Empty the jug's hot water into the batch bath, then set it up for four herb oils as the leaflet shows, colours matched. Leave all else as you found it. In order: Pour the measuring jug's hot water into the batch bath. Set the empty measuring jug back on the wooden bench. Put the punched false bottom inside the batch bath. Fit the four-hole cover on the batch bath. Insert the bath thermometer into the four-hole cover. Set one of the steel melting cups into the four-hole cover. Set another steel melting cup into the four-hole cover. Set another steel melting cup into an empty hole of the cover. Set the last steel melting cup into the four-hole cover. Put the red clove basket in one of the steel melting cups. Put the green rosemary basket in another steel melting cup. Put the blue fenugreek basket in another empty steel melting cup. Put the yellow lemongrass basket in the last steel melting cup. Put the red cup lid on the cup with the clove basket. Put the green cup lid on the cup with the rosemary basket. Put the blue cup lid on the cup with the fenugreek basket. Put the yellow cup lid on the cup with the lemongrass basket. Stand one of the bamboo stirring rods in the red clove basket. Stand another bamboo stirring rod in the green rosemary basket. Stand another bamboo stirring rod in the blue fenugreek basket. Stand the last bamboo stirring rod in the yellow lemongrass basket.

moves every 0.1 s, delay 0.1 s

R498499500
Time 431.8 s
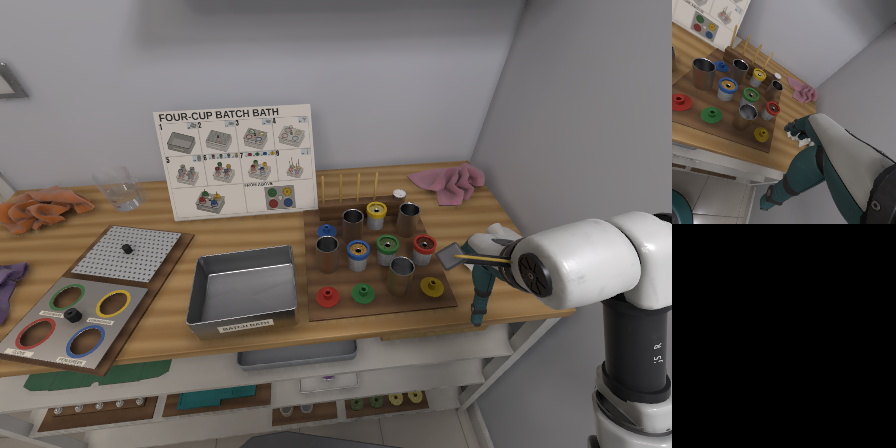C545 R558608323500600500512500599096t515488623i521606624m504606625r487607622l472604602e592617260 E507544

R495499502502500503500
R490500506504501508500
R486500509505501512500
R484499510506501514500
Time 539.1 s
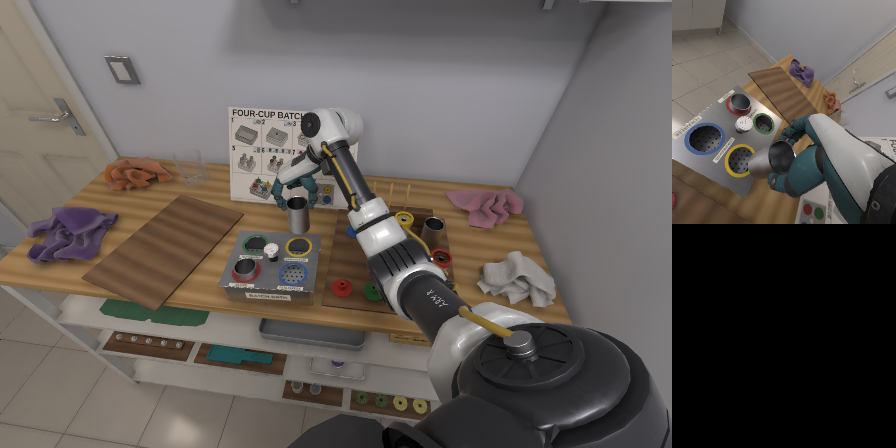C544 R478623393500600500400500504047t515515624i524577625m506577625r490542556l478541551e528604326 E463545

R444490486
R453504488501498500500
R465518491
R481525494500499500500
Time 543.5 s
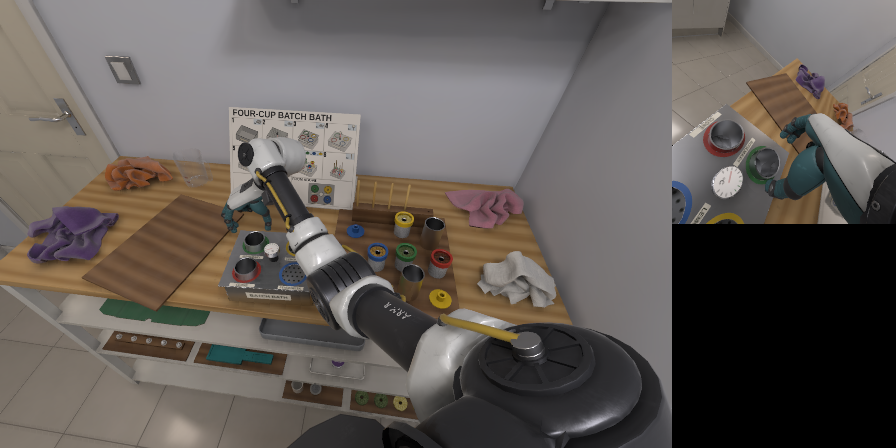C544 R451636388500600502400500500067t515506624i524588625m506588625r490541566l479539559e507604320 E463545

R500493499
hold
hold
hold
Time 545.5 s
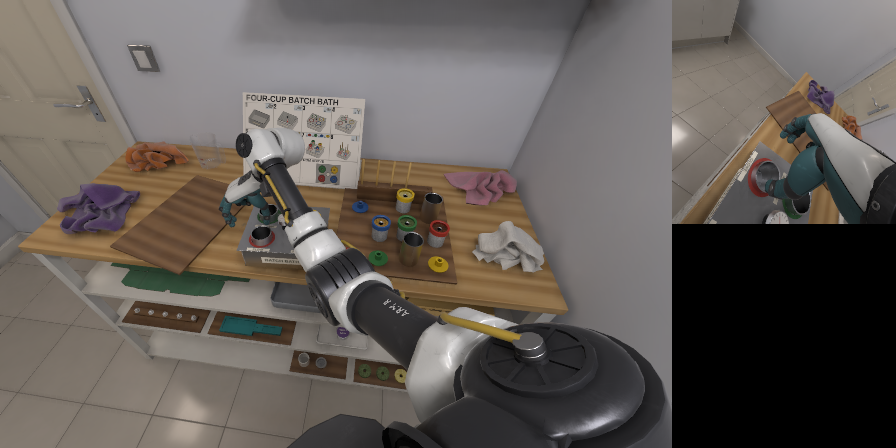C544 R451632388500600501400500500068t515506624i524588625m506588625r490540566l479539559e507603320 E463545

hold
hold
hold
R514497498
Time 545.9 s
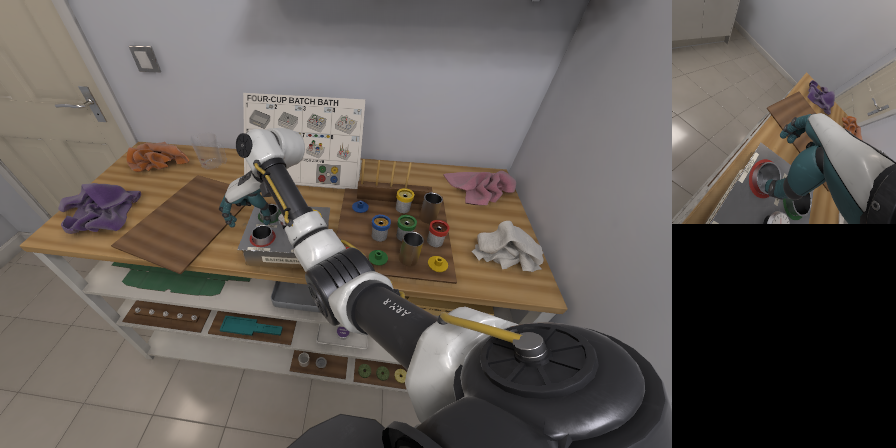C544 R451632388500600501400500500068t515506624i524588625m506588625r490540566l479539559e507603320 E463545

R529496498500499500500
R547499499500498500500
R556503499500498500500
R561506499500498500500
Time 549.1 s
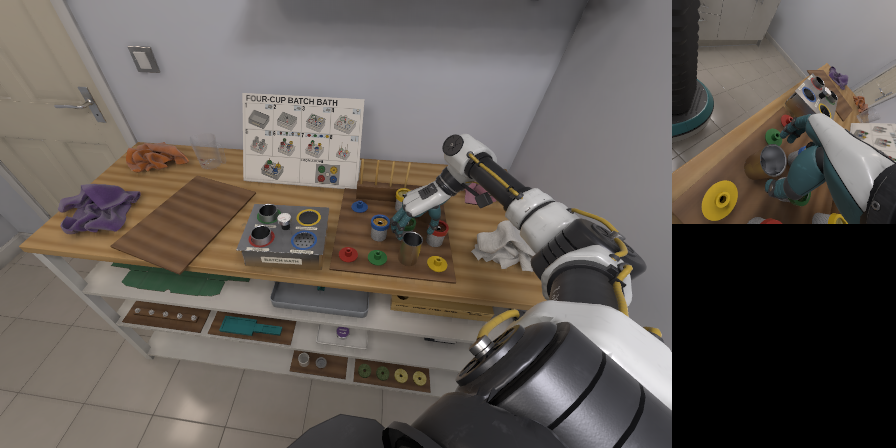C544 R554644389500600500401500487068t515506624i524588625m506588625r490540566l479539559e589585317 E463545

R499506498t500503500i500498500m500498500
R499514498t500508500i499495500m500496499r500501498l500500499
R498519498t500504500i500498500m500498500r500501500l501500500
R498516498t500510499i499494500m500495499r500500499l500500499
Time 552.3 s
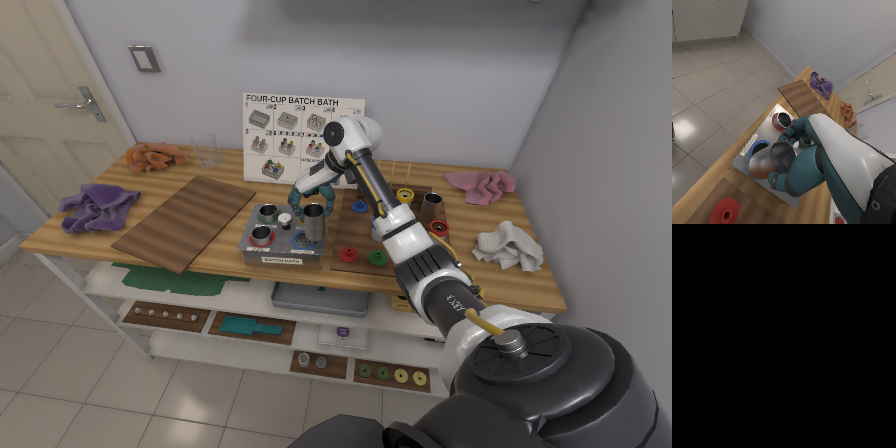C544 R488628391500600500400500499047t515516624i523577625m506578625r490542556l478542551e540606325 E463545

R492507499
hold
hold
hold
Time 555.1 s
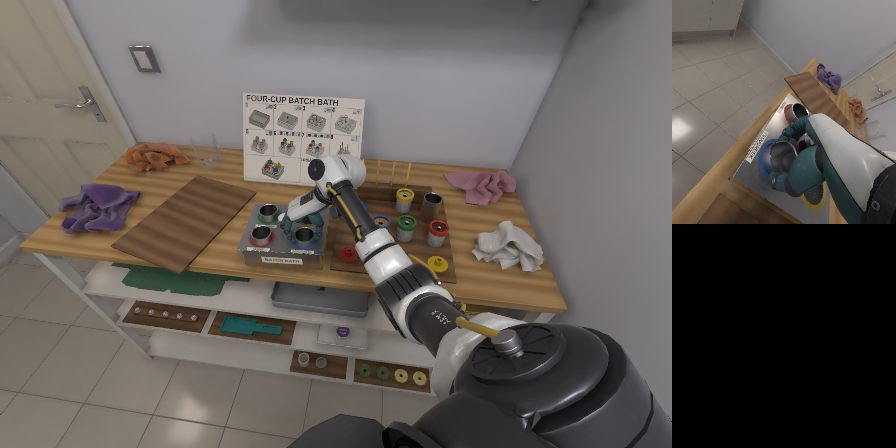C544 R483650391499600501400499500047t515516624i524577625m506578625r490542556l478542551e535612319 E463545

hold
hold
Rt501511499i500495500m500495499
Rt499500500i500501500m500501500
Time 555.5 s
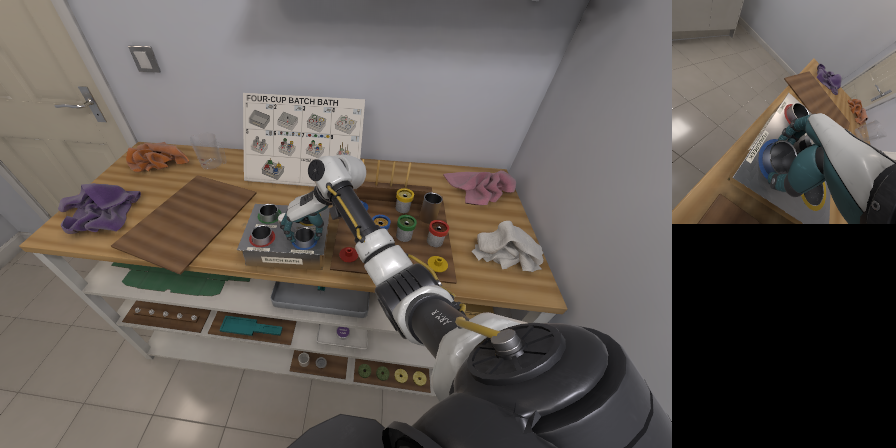C544 R483650391499600502400499500047t515516625i523577625m506578625r490542556l478542551e535612319 E463545

Rt500498500i500502500m500503500
Rt500496500i500504500m500504500
Rt500491500i500509500m500509500r500499502l500499501
Ri500509500m500507500r500497503l500500503
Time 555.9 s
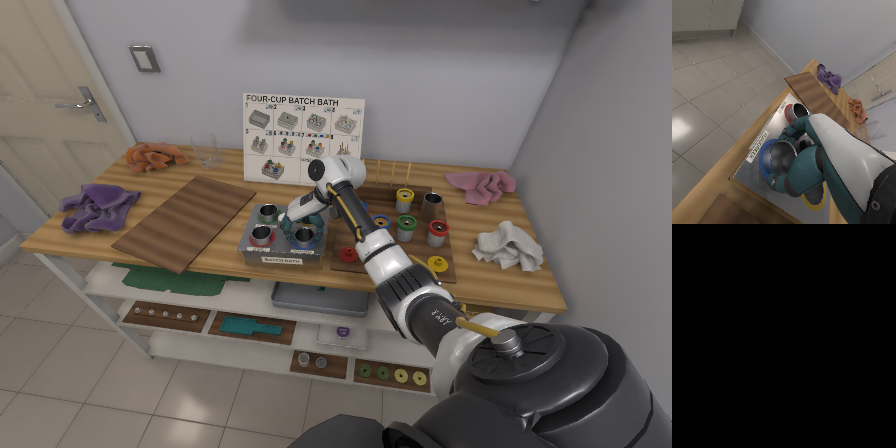C544 R483650391499600501400499500052t515513625i524579625m506581625r490542556l478542551e535612319 E463545

Ri500506500r500498506l500499503
Rt500498500m500501500r500499504l501498506
R500490499r500500503
R501475499t500501500r500500502l500500503
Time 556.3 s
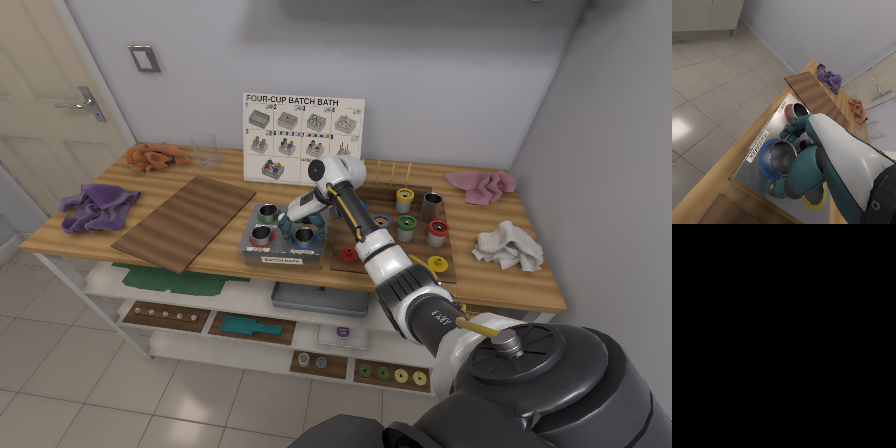C544 R483650391499600501400499500067t515506625i524588625m506588625r490540561l478541555e535612319 E463545

R511469504501505500500t500501500r500500502l500500502
R527475510500512500500r500500502
R540488515500518500500r500500502
R545495517499520500500r500500502
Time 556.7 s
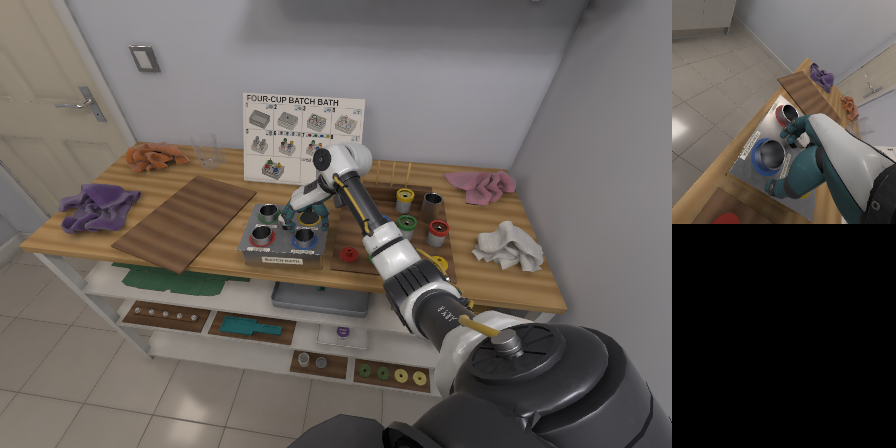C544 R488641393500600502400500507067t515506625i524588625m506588625r490540564l478540559e540611321 E463545

R544499517500521500500r500500502l501500501
R542500516500521500500
R542500515500521500500
R542500516500520500500
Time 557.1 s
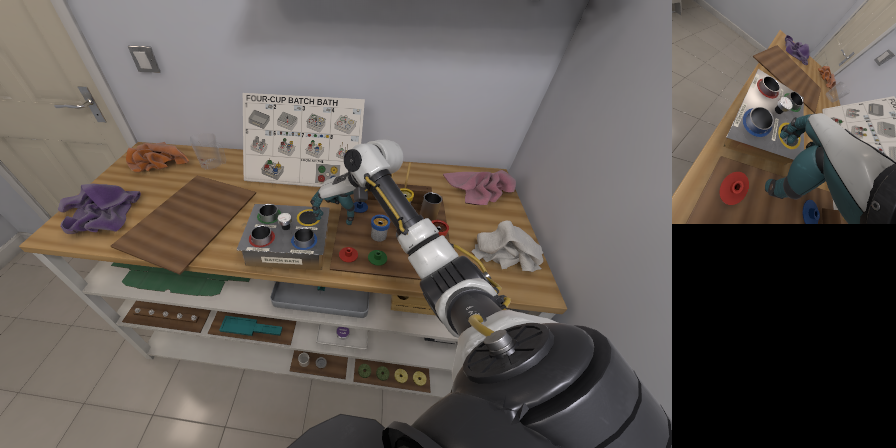C544 R505640400500600501406499535067t515506625i524588625m506588625r490540566l479539560e555608320 E463545

R541500516500520500500
R541500516500521500500
R541500516500521500500t500499500
R541500515500521500500
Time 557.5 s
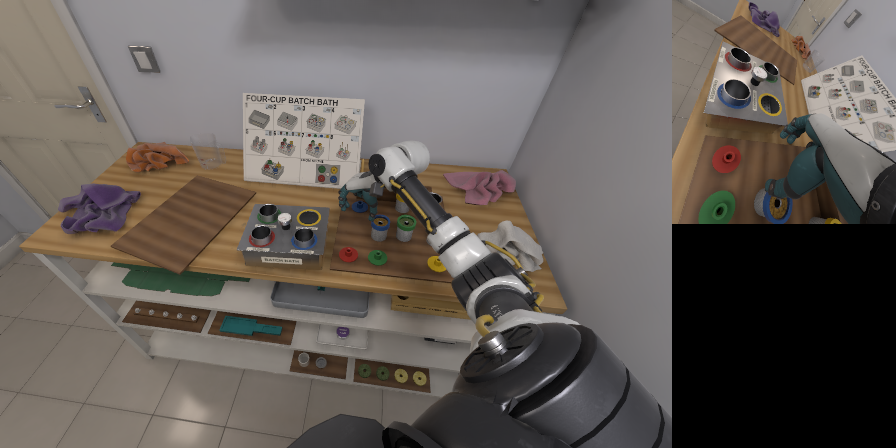C544 R521641407500600501419499559067t515506625i524588625m506588625r490540566l479539560e567604319 E463545

R540500515500520500500
R540499516501520500500
R541500516500521500500
R541500516500521500500
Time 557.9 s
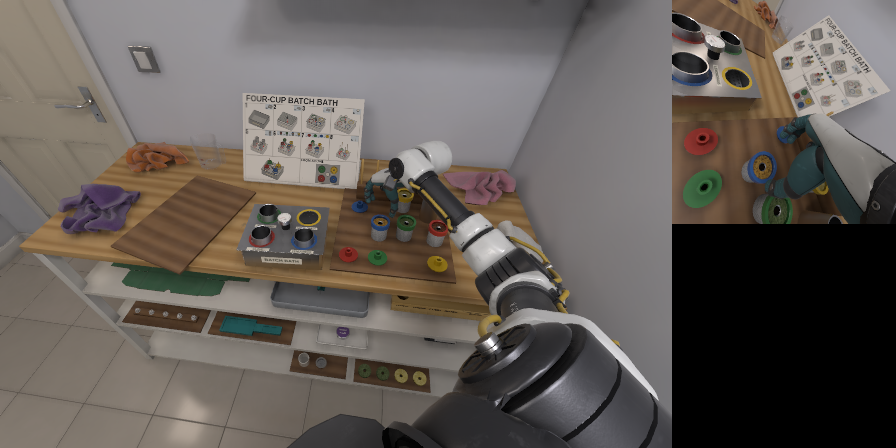C544 R537642414500600501439499579067t515506625i524588625m506588625r490540566l479539560e574600318 E463545

R541500516500521500500
R541499516500520499500
R542499516500521499500
R542500516500520500500
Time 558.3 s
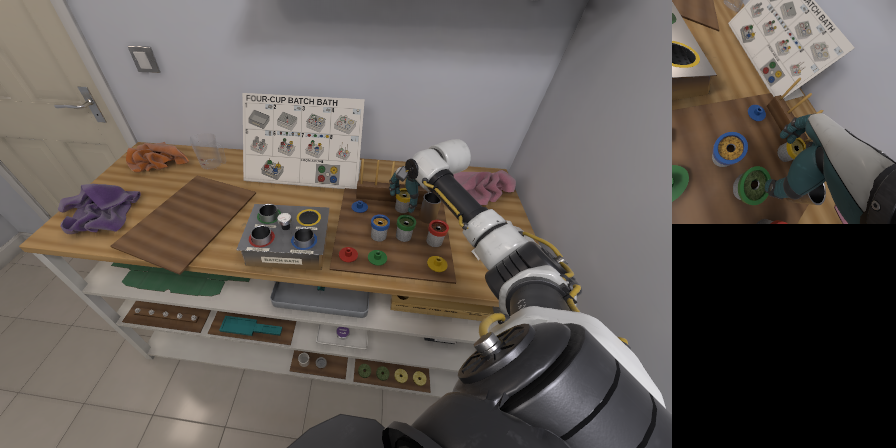C544 R554642420499600500463500593067t515506625i524588625m506588625r490540566l479539560e577597319 E463545

R541500516500520500500
R537500515500518500500
R530500512500515499500
R523499508501511499500
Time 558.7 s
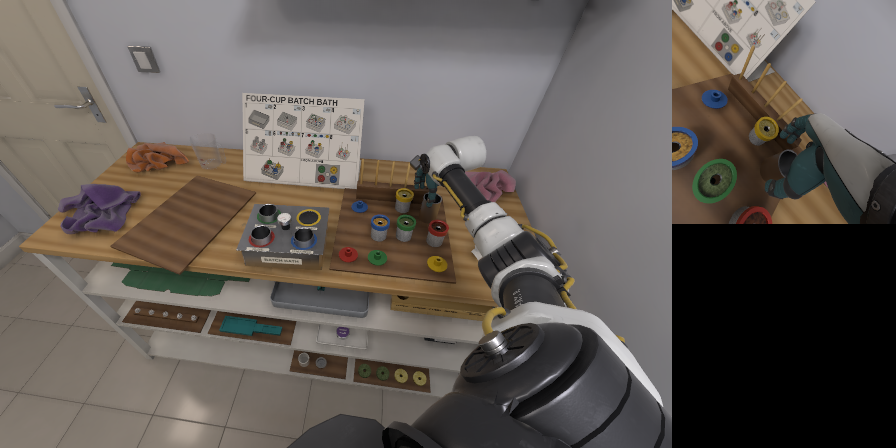C544 R570643427499600500490500599067t515506625i524588625m506588625r490540566l479539560e573595322 E463545

R515498504501507499500
hold
R501498499
hold
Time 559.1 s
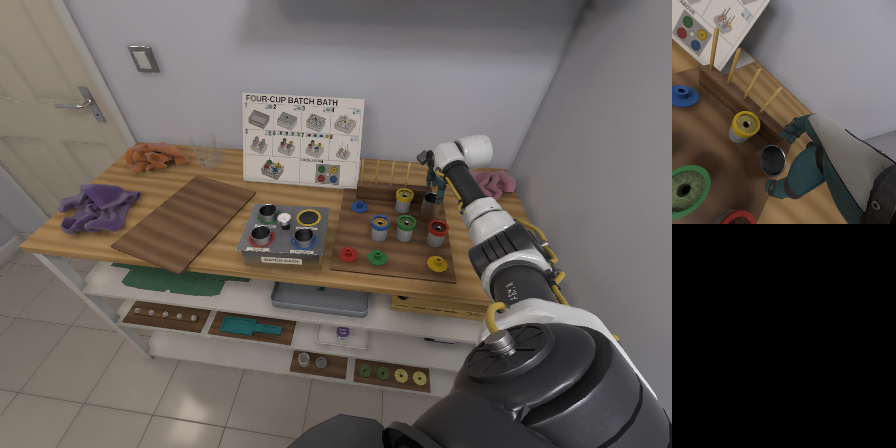C544 R577643430500600500501500600067t515506625i524588625m506588625r490540566l479539560e570594325 E463545

hold
hold
hold
hold
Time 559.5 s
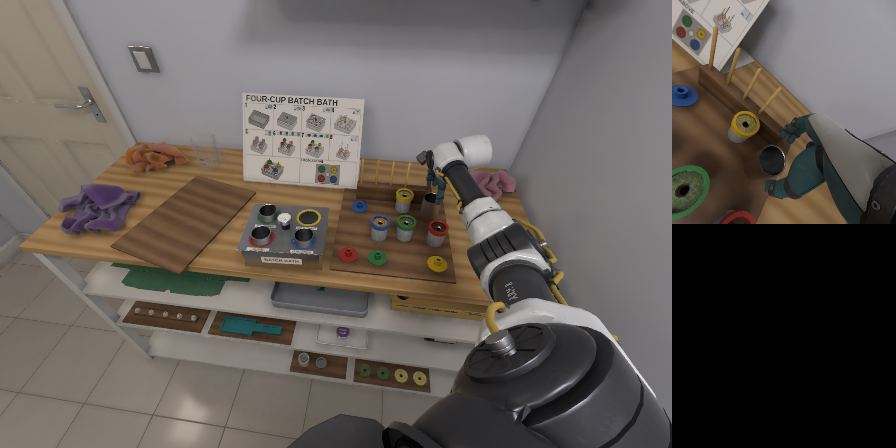C544 R577643430500600500500500600067t515506625i524588625m506588625r490540566l479539560e570594325 E463545

hold
hold
R499497497
hold
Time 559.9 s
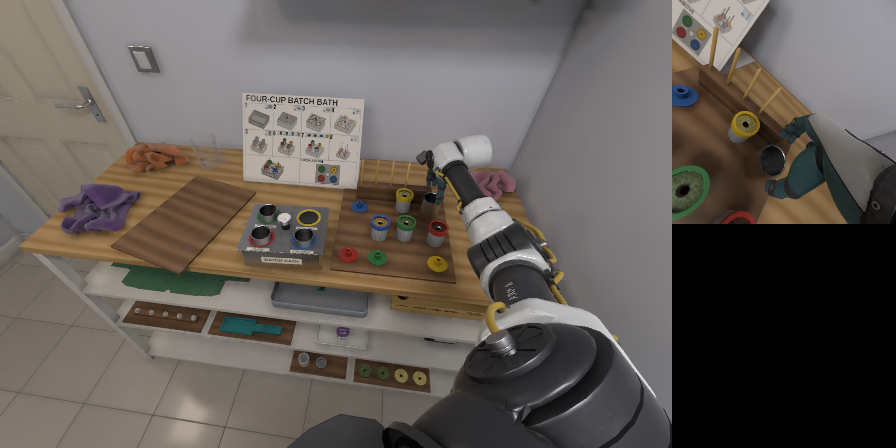C544 R577643430500600500500500600067t515506625i524588625m506588625r490540566l479539560e570594325 E463545

hold
hold
R500506498t500499500
R499513498t500504500i500498500m500498500r500500499l500500499
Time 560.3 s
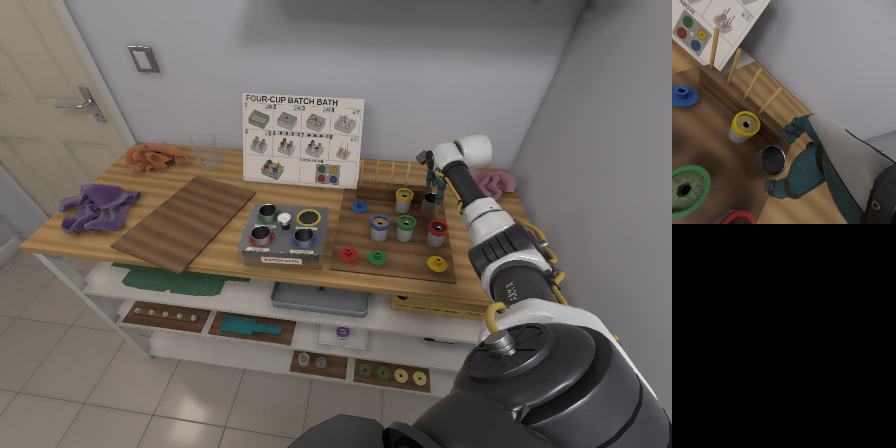C544 R577643430500600500500500600067t515506625i524588625m506588625r490540566l479539560e570594325 E463545

R498518497t500503500i500497500m500497500r500501500l500499500
R499516498t500506500i500497500m500497500r500500499l500500499
R500510497t500501500m500499500r500500501l500500501
R499503498500500500500t500506500i500496500m500497500r500500499l500500499
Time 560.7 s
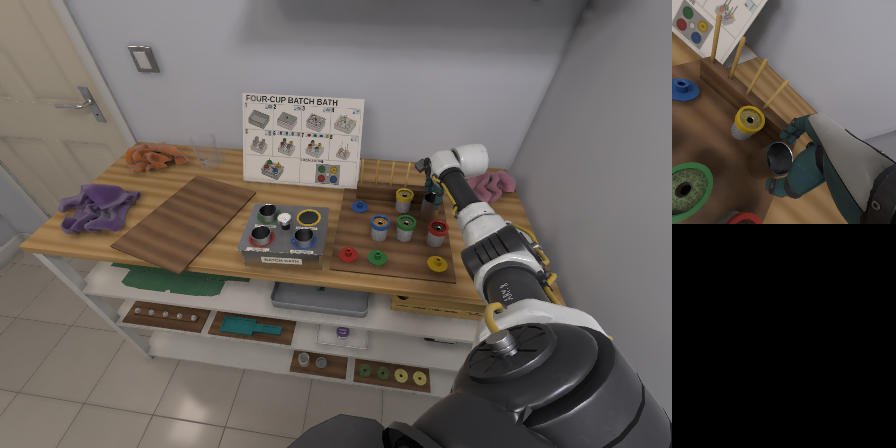C544 R577650430500600500500500600062t515509625i524585625m506585625r490540566l479539559e567595325 E463545

Rt500499500i500499500m499500500r500500501l500500501
Rt500503500i500495500m500495500
Rt500503500i500495500m500495500
hold
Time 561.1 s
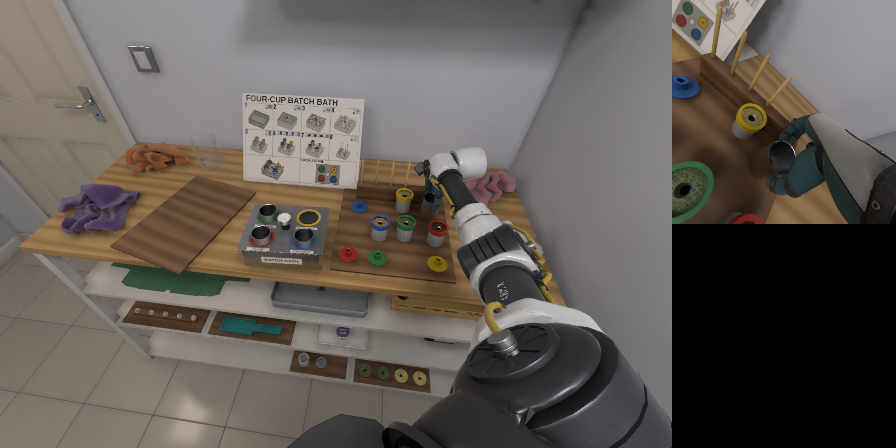C544 R577651430500600500500500600057t515511625i524583625m506583625r490540566l479539560e566595326 E463545

Rt500504500i500495500m500495500
Rt500499500i500499500m500495500
Rm500499500
Rt500508499i499497500m500498499r500500499l500500499
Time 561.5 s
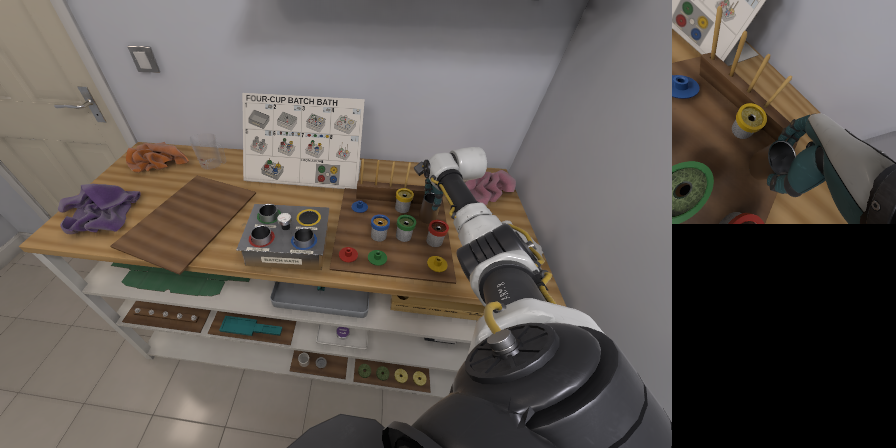C544 R577651430500600500500500600050t515513625i524578626m506578626r490540566l479539560e566595326 E463545

Rt501517497i499493499m500495498r500500497l500500497
R500495497t501522496i499490498m500492497l501500497
R500482497m500491498r500500497
R499466497t501520497i499488498m500489498r500500497l501501497
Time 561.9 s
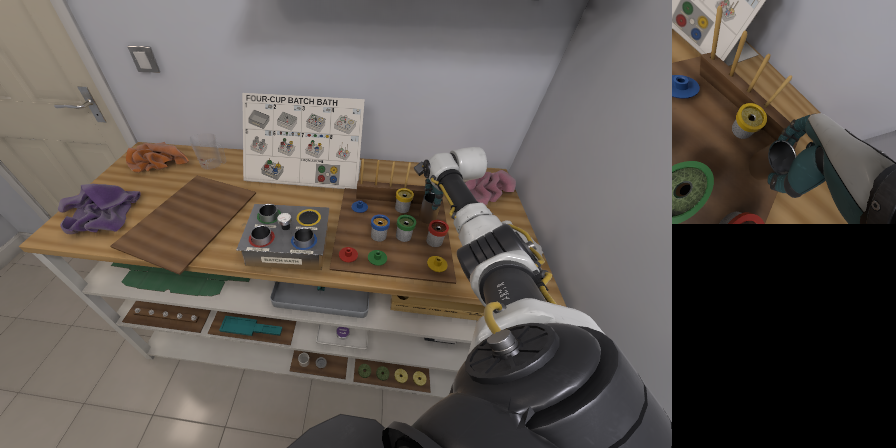C544 R577651430500600500500500600047t515516624i524578625m506578625r490540564l479539558e568595325 E463545

R495451497500501500500r500500497
R488446496500502500500r500500497
R475450493500504500500t501521496r500500497l500500498
R460461490500506500500
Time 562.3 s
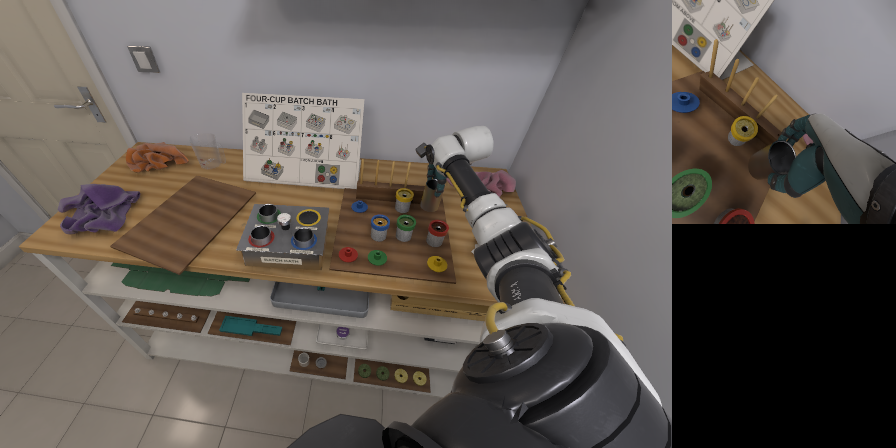C544 R575636430500600500502500600047t515515624i524577625m506577625r490540561l479540555e573592324 E463545

R449478489500508500500r500501497l500500498
R443491488500509500500
R441499489499509500500l500501498
R440501488500509500500
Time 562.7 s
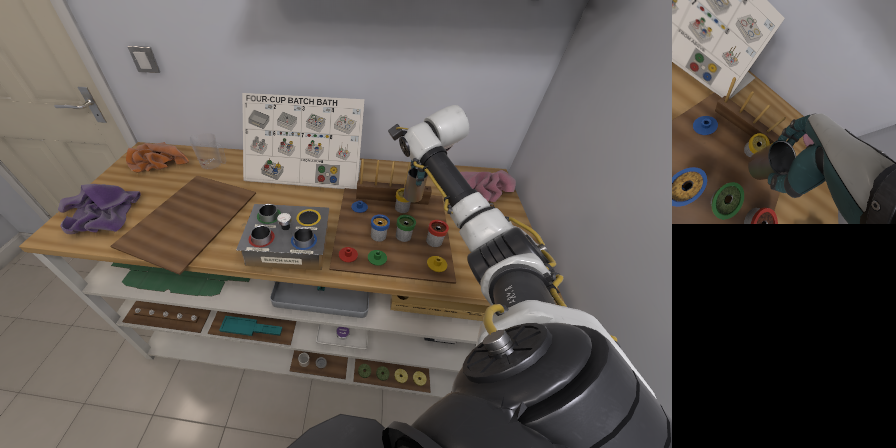C544 R557626426500600501511499599047t515515624i524577625m506577625r491541558l479540553e569597324 E463545

R441502488500509500500t502521496r499501499
R442502488500510500500
R442501488500510500500
R442501488500509500500r500502499l500501499
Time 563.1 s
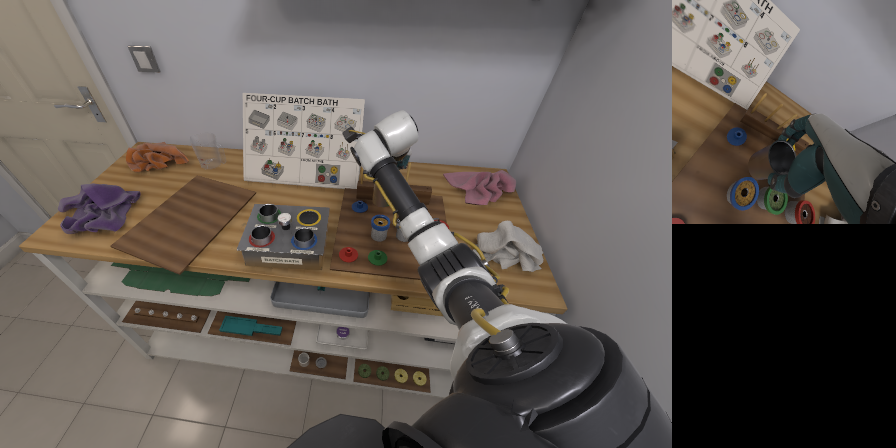C544 R535627422500600500524500597047t515515624i524577625m506577625r490542557l479541551e549605324 E463545

R442501488500509500500
R443501488500509500500
R442501488500509500500
R443501488500509500500
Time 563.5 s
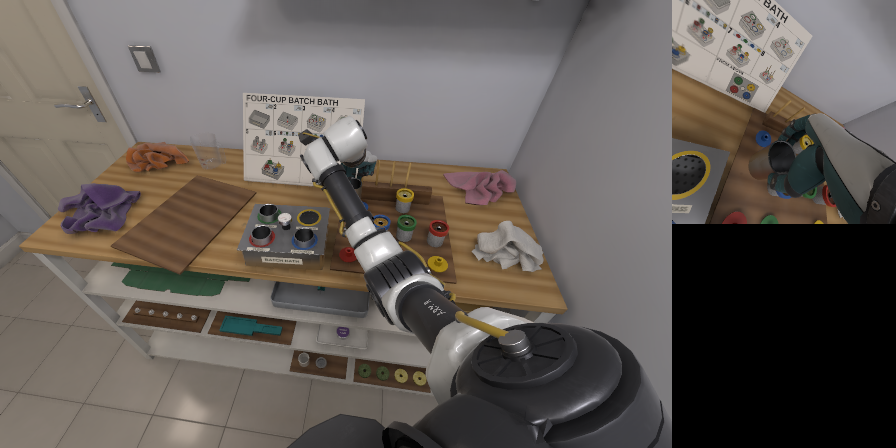C544 R512628418500600500536500593047t515515624i524577625m506577625r490543556l478542551e527608323 E463545

R448501489500508500500
R454501489500507500500
R465500492500506500500
R475499494500505500500
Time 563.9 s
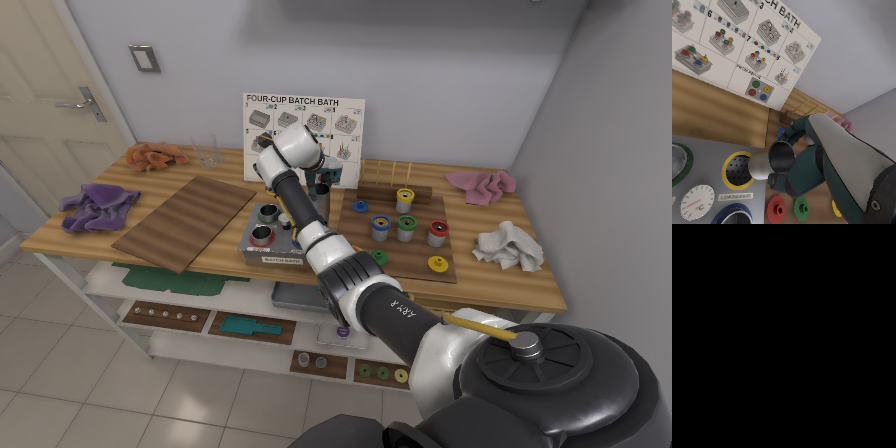C544 R492630414500600500547500588047t515515624i524577625m506577625r490543556l478542551e509604320 E463545

R487498496
hold
hold
hold
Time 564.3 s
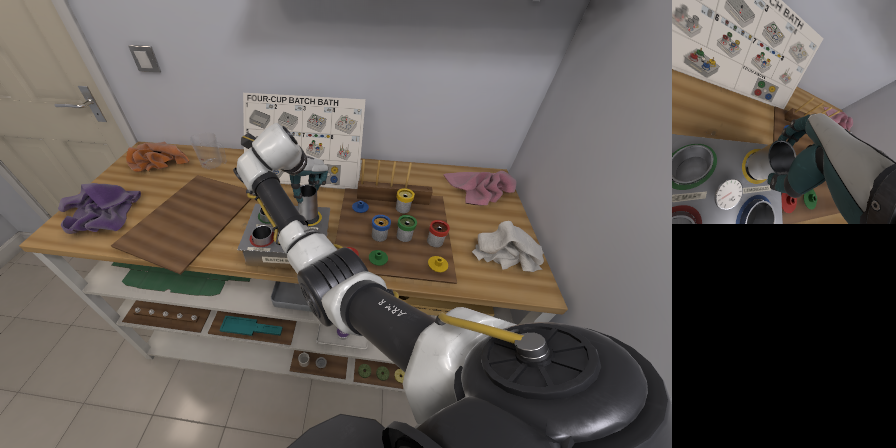C544 R485630413500600500551500586047t515515624i524577625m506577625r490543556l478542551e504602319 E463545

R500498499
hold
hold
hold
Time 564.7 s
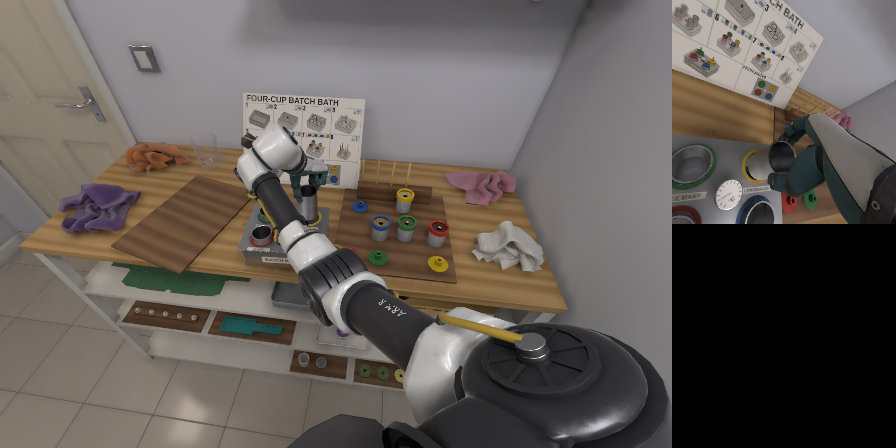C544 R485630413500600500550500586047t515515624i524577625m506577625r490543556l478542551e504602320 E463545

hold
hold
hold
R501498499
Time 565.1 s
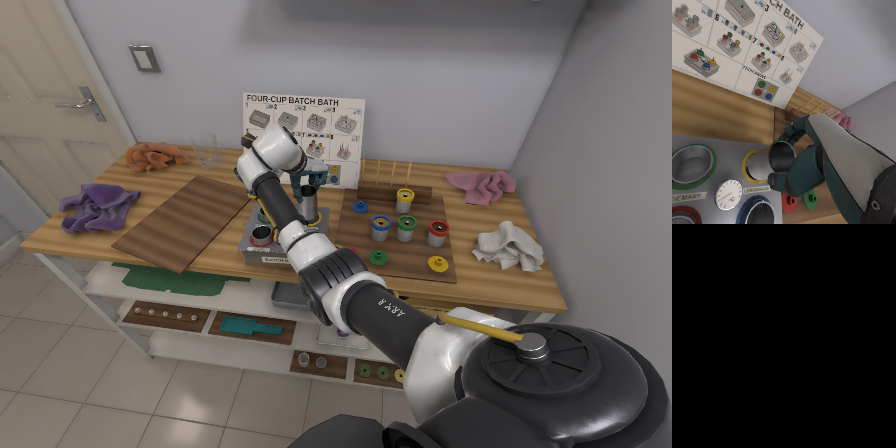C544 R485630413500600500550500586047t515515624i524577625m506577625r490543556l478542551e504602320 E463545

hold
hold
hold
R500503499
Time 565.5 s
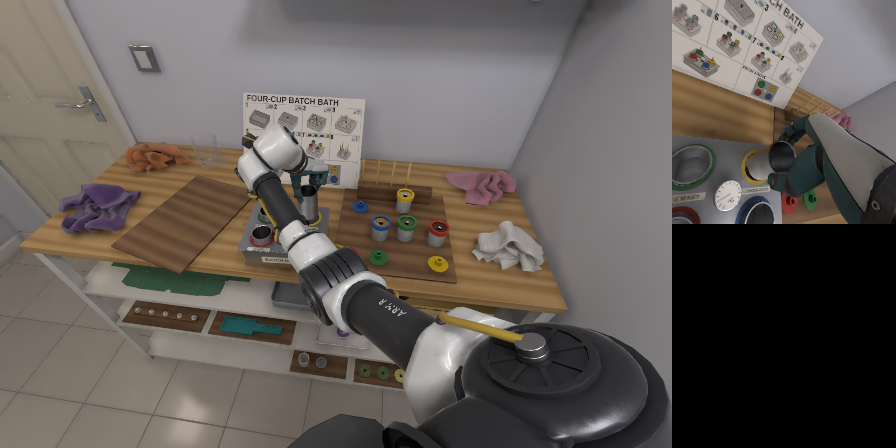C544 R485630413500600500550500586047t515515624i524577625m506577625r490543556l478542551e504602320 E463545

R500508499500500499500
R500511499
R500510499
R500515499
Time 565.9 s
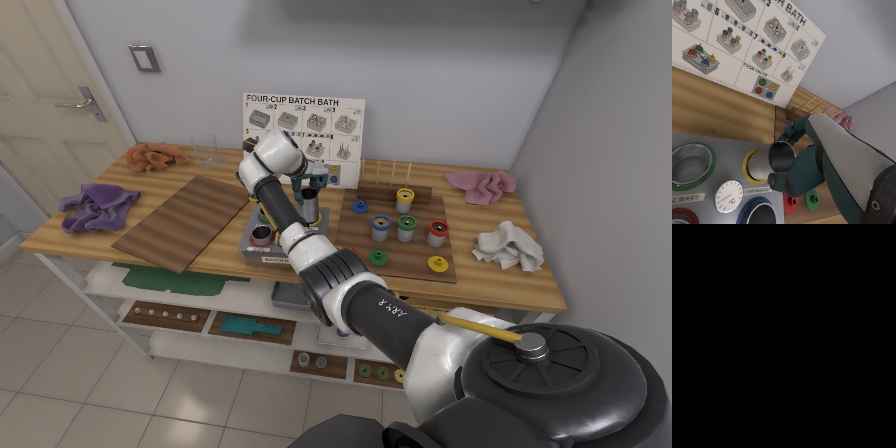C544 R485633413501600500550500586047t515515624i524577625m506577625r490543556l478542551e504602319 E463545

R500522499
R500527498
R499527498
R499523498
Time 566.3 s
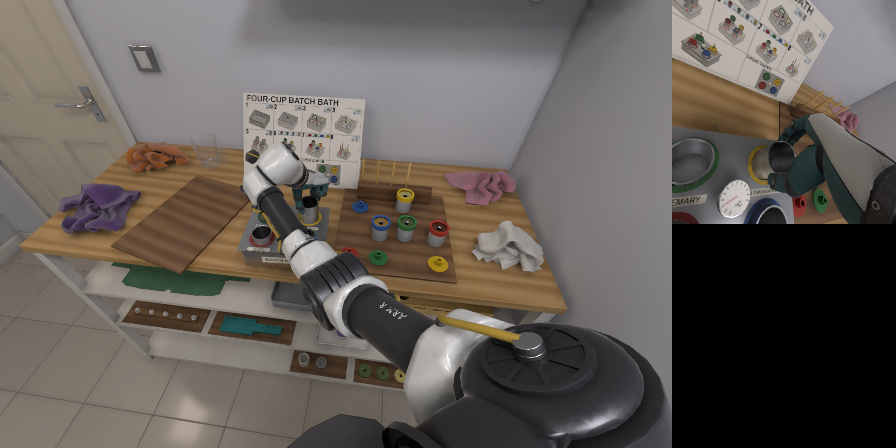C544 R485643413501600500550500586047t515515624i524577625m506577625r490543556l478542551e505604318 E463545

R500515499
R500506498
R500500498
R500498498
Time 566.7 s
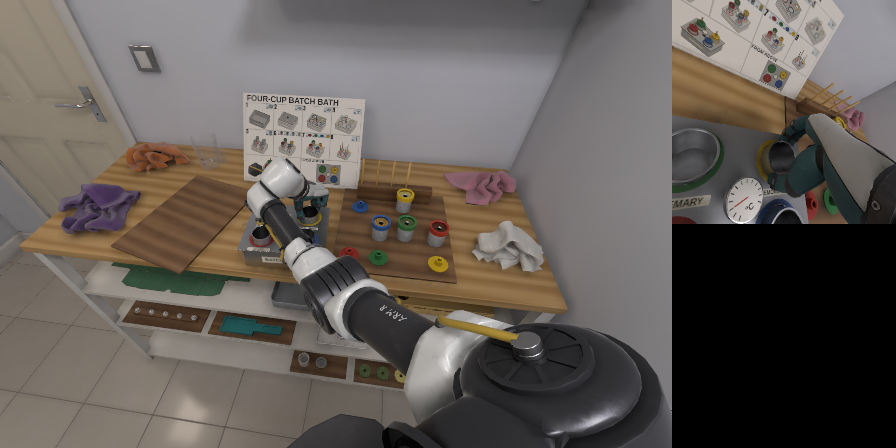C544 R485649413501600500550500586047t515515624i524577625m506577625r490543556l478542551e505605318 E463545

hold
hold
Rt500511499i500495500m500495499
Rt500501500i500500501m500499500
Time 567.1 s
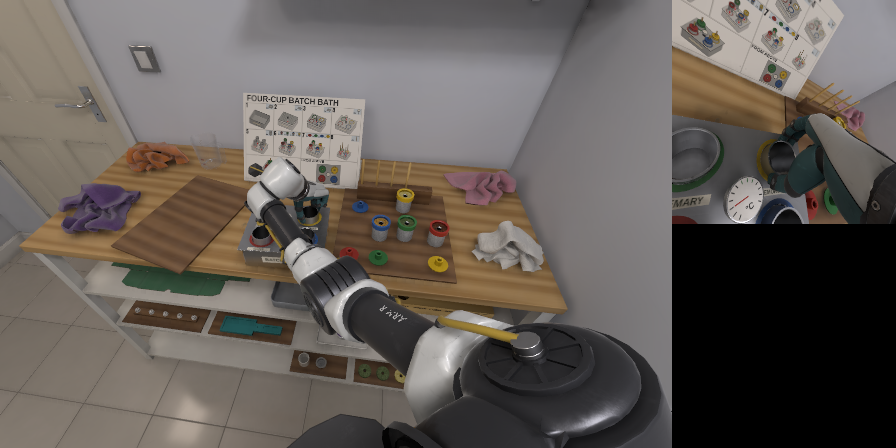C544 R485649413501600500550500586047t515515624i524577625m506577625r490543556l478542551e505605318 E463545

Rt500498500i500502500m500502500
Rt500496500i500504500m500504500
Rt500491500i500510500m500510500r500499502l500499501
Rr500496504l501497503
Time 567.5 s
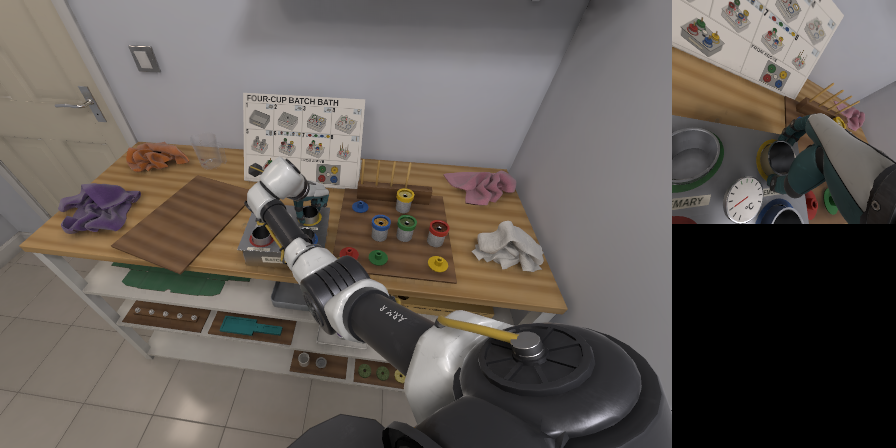C544 R485649414501600500550500586052t515512624i524579626m506579625r490543556l478542551e505605318 E463545

Rt500495500i500505500r500499505l500499504
Rt500499500r500499503l500499503
R500490498t500501500r500501505l500499506
R501476498
